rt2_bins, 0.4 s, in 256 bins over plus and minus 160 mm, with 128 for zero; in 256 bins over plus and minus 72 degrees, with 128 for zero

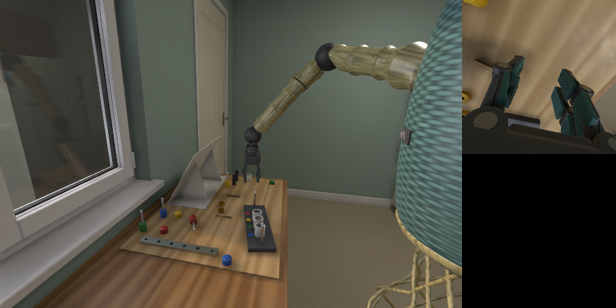R 690 -530 99, -1 1 -100, -92 -40 0, 53. Base. Camera 332 539 563, 39 -88 -28, -91 -41 1

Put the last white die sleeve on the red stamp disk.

0 160 59 124 128 128 128 133 128 128 128
